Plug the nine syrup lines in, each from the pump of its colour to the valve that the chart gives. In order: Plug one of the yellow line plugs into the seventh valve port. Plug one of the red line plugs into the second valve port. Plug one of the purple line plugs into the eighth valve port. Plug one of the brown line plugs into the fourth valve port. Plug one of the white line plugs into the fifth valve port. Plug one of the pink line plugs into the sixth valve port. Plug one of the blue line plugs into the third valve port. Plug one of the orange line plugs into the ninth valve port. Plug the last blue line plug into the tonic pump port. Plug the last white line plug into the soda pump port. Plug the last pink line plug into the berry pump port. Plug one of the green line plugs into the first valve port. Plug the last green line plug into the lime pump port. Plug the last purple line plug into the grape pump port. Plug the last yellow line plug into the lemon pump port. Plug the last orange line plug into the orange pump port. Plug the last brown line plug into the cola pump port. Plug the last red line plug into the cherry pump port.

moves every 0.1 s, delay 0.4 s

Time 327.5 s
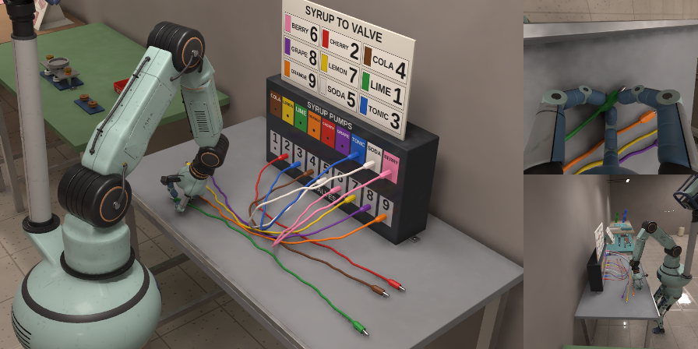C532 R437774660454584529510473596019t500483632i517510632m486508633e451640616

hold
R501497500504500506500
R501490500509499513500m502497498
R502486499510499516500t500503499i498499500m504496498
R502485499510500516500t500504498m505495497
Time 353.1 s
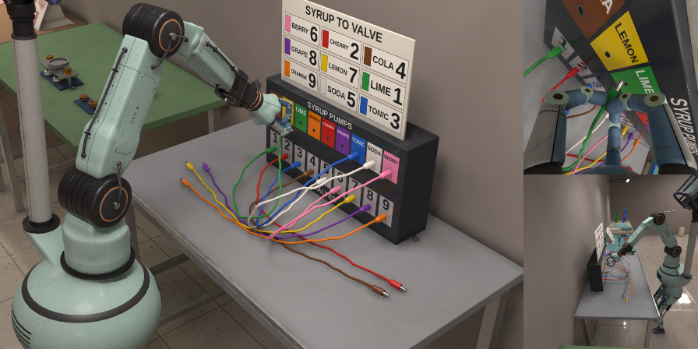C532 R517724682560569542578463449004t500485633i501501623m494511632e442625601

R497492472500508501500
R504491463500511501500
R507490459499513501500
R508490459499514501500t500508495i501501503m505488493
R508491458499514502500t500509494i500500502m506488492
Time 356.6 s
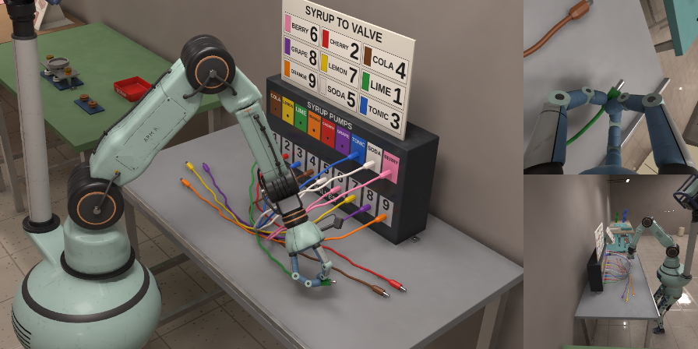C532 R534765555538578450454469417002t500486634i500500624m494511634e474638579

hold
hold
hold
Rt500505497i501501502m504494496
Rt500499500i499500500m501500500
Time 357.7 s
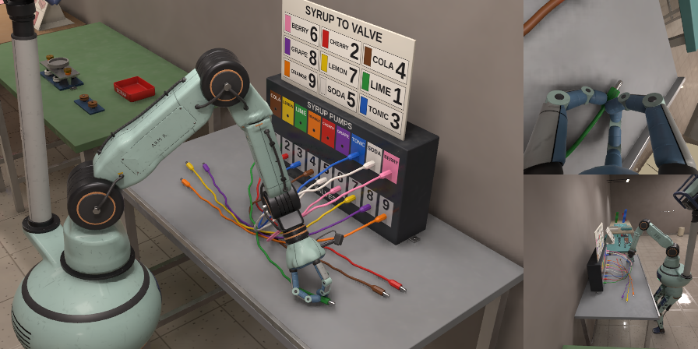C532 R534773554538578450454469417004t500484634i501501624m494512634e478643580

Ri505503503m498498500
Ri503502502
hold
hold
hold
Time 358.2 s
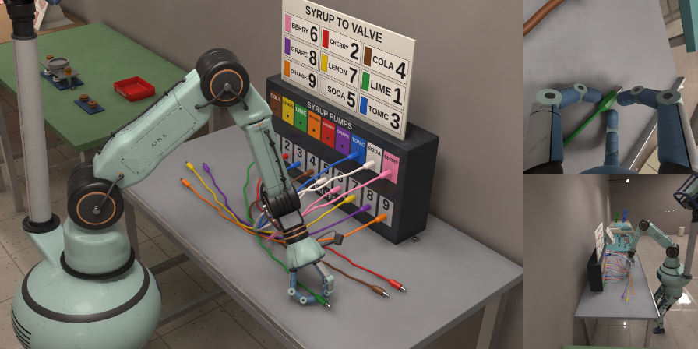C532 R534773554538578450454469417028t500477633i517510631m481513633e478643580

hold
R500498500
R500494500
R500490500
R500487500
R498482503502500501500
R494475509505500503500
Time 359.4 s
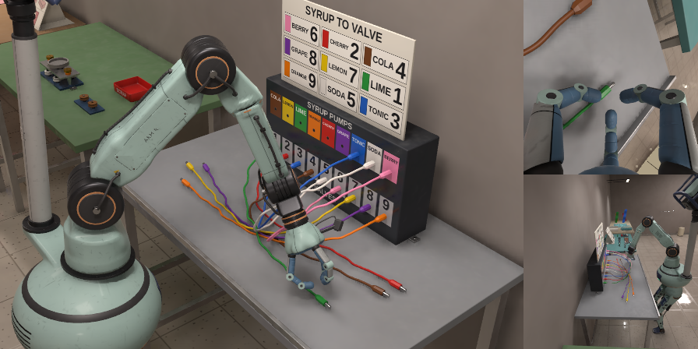C532 R531762557535582455455472415030t500477633i519511632m480512633e470633578

hold
R500501500
hold
hold
R502504495
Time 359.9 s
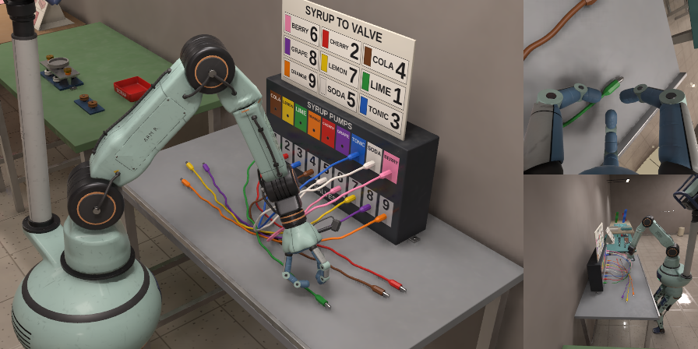C532 R530765559533584457456473414030t500477633i519511632m480512633e471635579

R505508491
R506510490
R506510490
R505510492
R503509495500500500500
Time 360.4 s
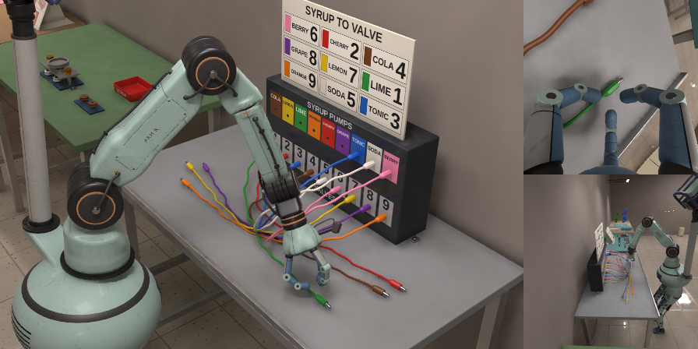C532 R531767557533584457456473414030t500477633i519511632m480512633e473636578

R501508497
R501506499
R500505500
R500504500
hold
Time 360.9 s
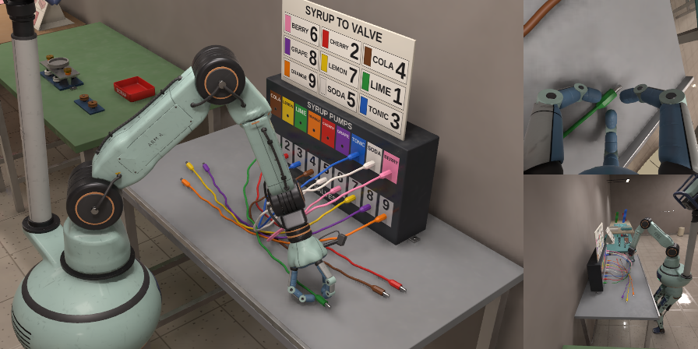C532 R533772554533584457456473414030t500477633i519511632m480512633e477640576

R500501500
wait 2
R500500500t500506500i496498500m504497500
hold
R500501500i496497500m504497500
R500502500t500504500i496497500m504497500
R500502501t500503500i500499500m504497500
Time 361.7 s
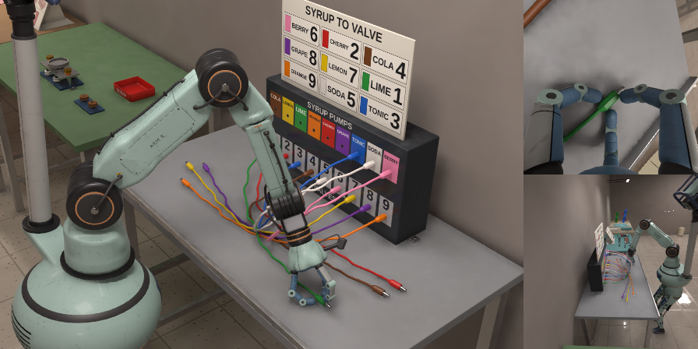C532 R533774554533584457456473414029t500477633i519511632m481512633e478642576

R500503501t500499499m501499499
Rt500500498i496497497m503498497
R501504500t500501498i494496497m503497497
Ri494497498
Rt500502499i495498499
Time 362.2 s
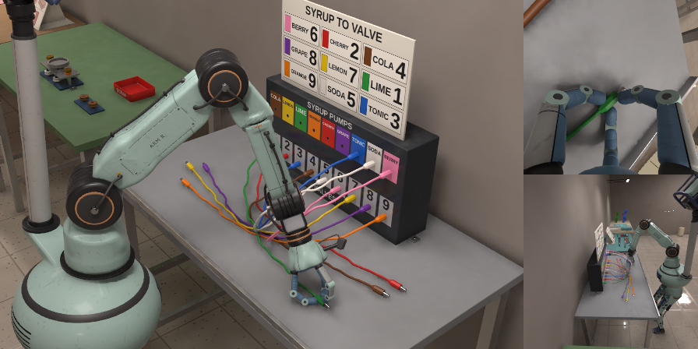C532 R533774554533584457456473414019t500484633i517510633m486509633e478642577

hold
hold
R499497501494500496500i497498500
R499491501487501491500
R499486502485501488500t500503499m503497498
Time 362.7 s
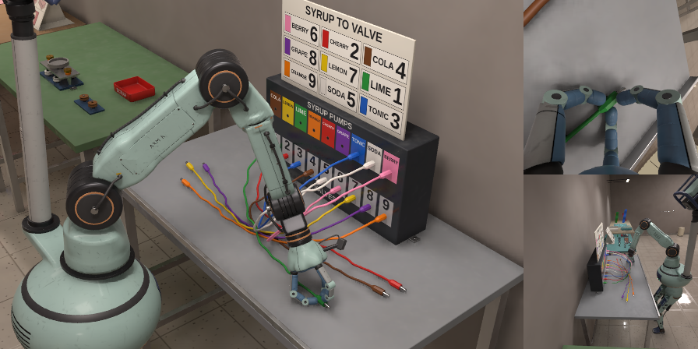C532 R533774554533584456456473415017t500484632i515509630m487509632e479642577

R499484502485500488500t500504498i498499500m504496497
R499484501484500489500t500505498m505495497
R499483501485499490500t500505497i497498499m506494496
R498473505489494492500t500506497i497498499m507493495
R496463510495489496500i497498498m508493494
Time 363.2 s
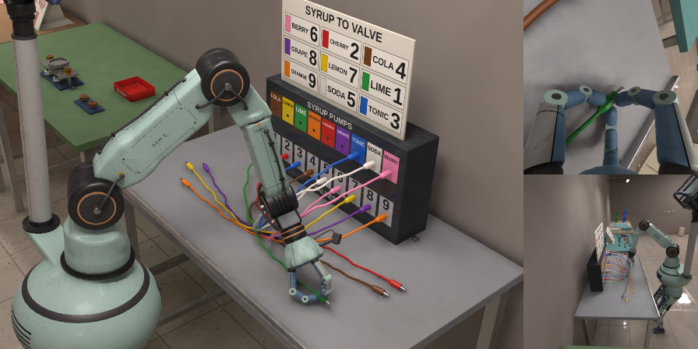C532 R533770554543570443451465420015t500484632i512507630m487508632e478644584

R494459518499486499500t500507496i497498498m508492493
R493461526501485501500m509492493
R493466533501484501500i498499500
R493469537501484502500t500508495i497499500m510490492
R493471539501484502500t500509494i496499499m511489490
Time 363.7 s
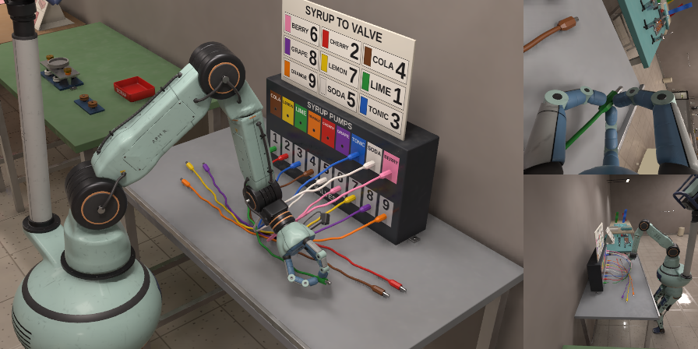C532 R533754557559552438455458421013t500484632i511506630m487508632e469636587

R492472540501484502500i496498499
R492473540502484502500t500510494i492496495m513492490
R492473540502484503500
R493472541501484503500
R493472540501484502500
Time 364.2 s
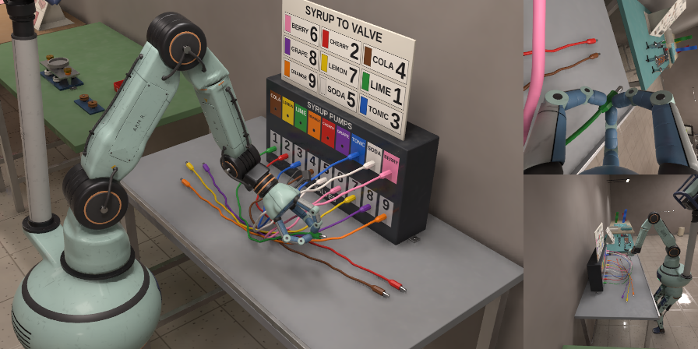C532 R529736577573555459482458411012t500485632i510505629m487508633e450622585

R493472540501484502500
R492474539501484502500
R492476542501483503500i497498500m513490490
R492479544500483503500t500510493i500500503m511489490
R492486545500484502500
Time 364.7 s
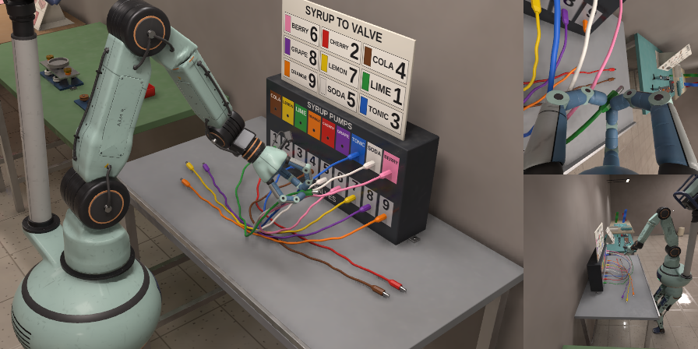C532 R525722599579559483510460409009t500485633i506503626m488509633e433614579

R492493548501483502500i502502505m508487491
R492500548500483503500
R492503547500484503500m507486490
R492505548500484502500
R492506549500483502500
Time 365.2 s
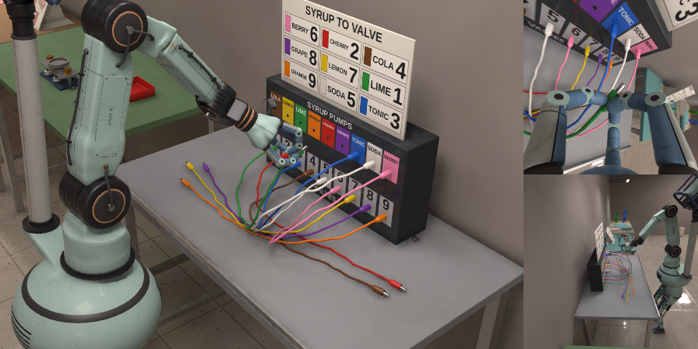C532 R520711624578562507539461417005t500486633i503501623m492511633e427612576

R492506547500484503500t500510492i503502505m507485489
R492506547500484503500
R492507548499484502500i503502506m506484489
R493509547499486501500
R494514540500492501500
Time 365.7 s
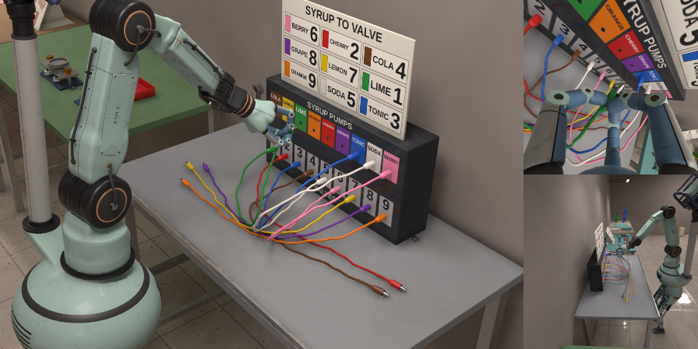C532 R516713651569566529564462433005t500485633i502501623m492511633e431614584

R496517531i504503506m506483488
R502516520t500509493i506505508m505484490
R508512512i507505508m504485491
R510507507t500508494i508506509m503486492
R509504506t500509493i507505508
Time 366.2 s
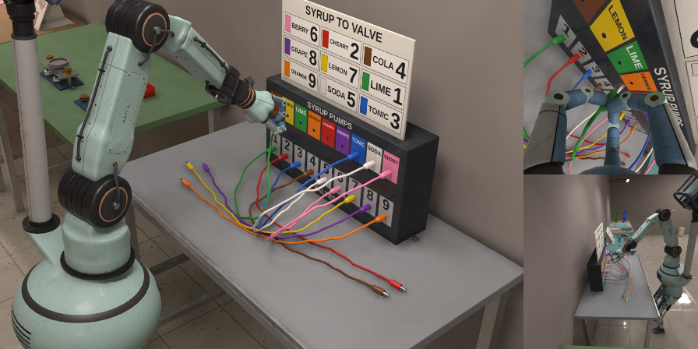C532 R511719674560569541577463448005t500485633i502501624m491510633e437620595

R507502505
R505501505i502501504m506488492
R504500504i499499501m507489492
R503499502
Rt500509493i498498498
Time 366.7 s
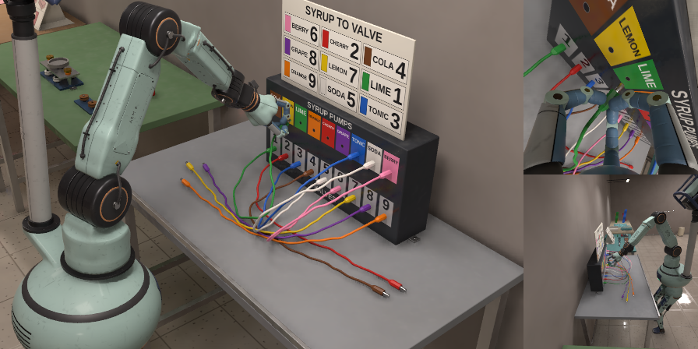C532 R515724680560569542578464448010t500484633i507504628m488509634e441624600

R500500500
hold
hold
hold
R502498500498504503500i498498500m506490493
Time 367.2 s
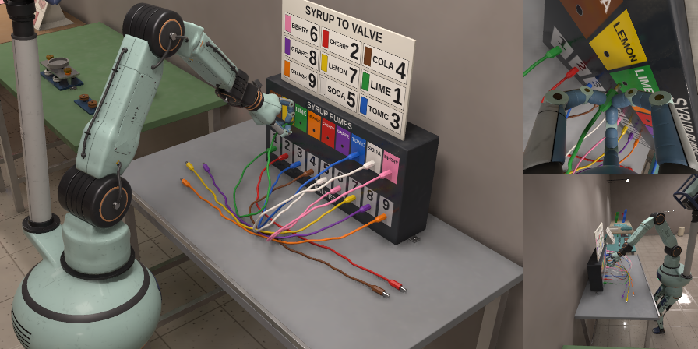C532 R517724682560568542578464448011t500484633i509505630m488508634e442625601

R502498499496508506500
R500499500497506505500
hold
hold
hold
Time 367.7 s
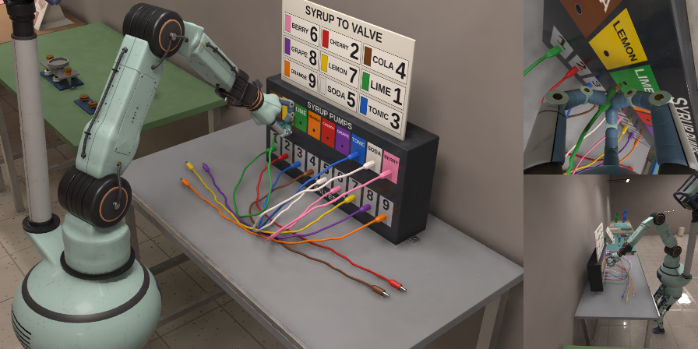C532 R517724681559571538576465446010t500484633i508504629m488508634e442625602

hold
Rt500509494i498498499
hold
hold
hold
hold
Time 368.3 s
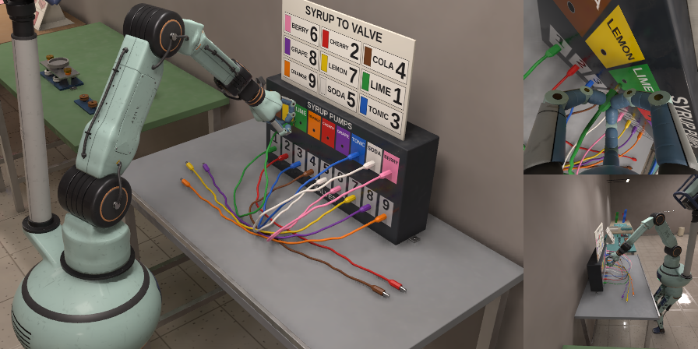C532 R517724681559573534575466444010t500484633i508504629m488508634e442625602

R502501500496501498500
R503501501491502496500
R503502502489502496500i498498498m505491494
R503502502490501497500
R504502501492501497500
R503502501494501497500
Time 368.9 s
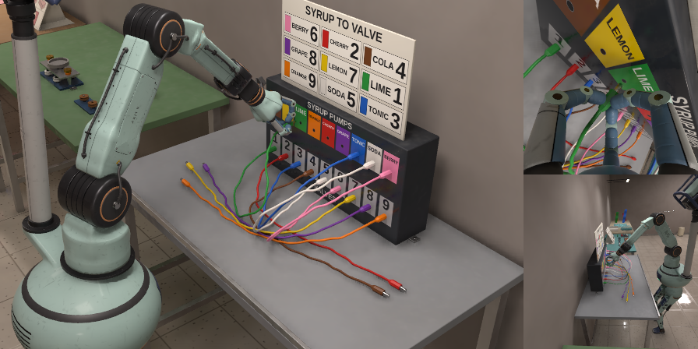C532 R518724681560574531574462445010t500484633i508504628m488508634e442626604

R503501502496501498500
R503501502
R503501501
R503501501
R503500502
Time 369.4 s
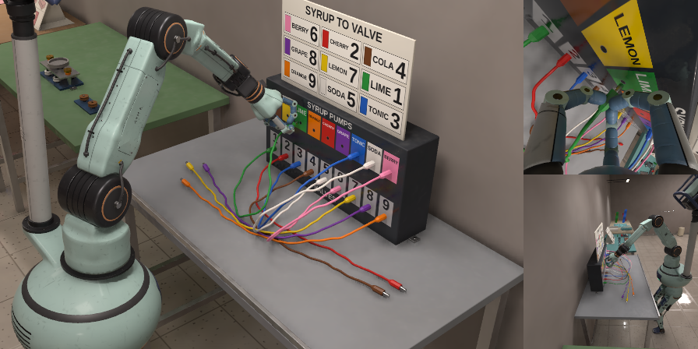C532 R520725681565574518571450450009t500484633i506502626m488508634e443630609

R503500502
Rt500510493i500499501m506490493
Ri499499501m508489492
Rt500511492i498498500m509488491
Rm510488491
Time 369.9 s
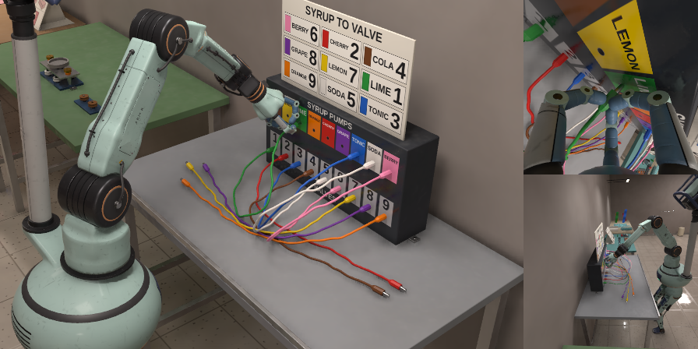C532 R521725682565574517570449450009t500484633i506502626m488508633e443631610

R501499501
R500499500m510488490
R498499499
R497499498
R496499498t500509494i503502504m506490494
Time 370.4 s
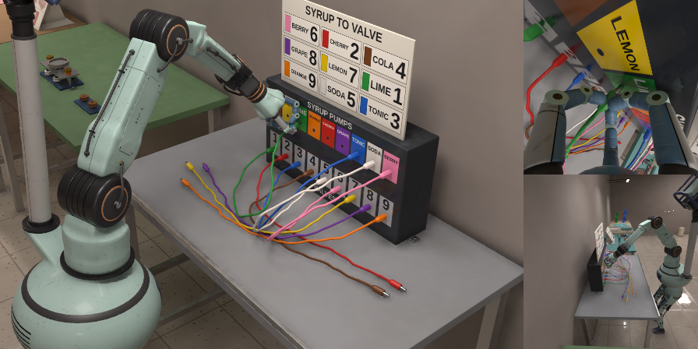C532 R521726682565574517570449450008t500484633i505501626m487508634e443631610

R495498498m506490493
R494497499t500510493
R494496500
R495496500
hold
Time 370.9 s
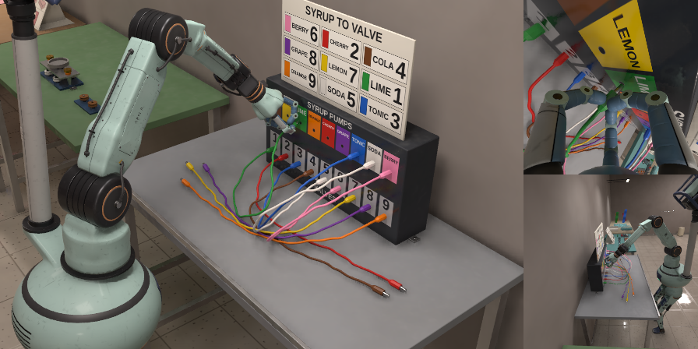C532 R520725682566574517570449450008t500484634i505501626m487508634e442629609

R498499500
R499500500
hold
hold
hold
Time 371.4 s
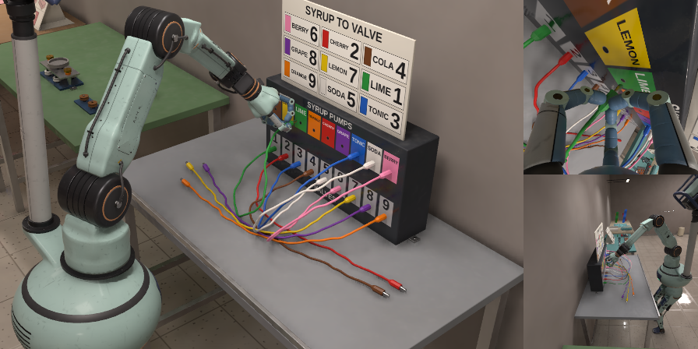C532 R518723681566574517570449450009t500484633i506502627m487508634e441628608

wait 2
R495497496
R490495493
R487495493501498498500
R487498495502496496500
R489502500503494492500
R491505505504492488500
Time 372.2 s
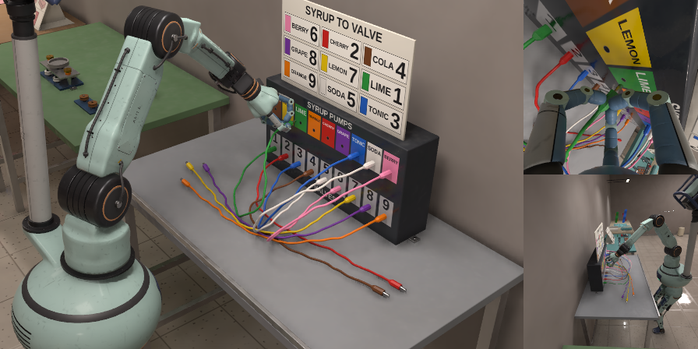C532 R516722680566574517570449450009t500484633i506502627m487508634e440627606

R491508508506490487500
R491509509507489488500
R491508510507488488500i499499500m508489492
R491508512508488489500i500500501m506490493
R490510513509487490500i499499500m508489492
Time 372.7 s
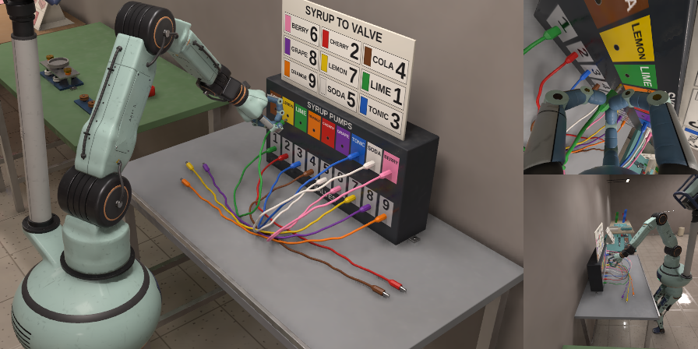C532 R510723681573562529568442455009t500484633i506502627m487508634e437625605

R490510514509486491500t500511492i498499499m509489491
R489510515509486492500t500512491i497498498m510488490
R488511516508485493500i497498499
R487512517507484496500
R487512519507483498500i499500501
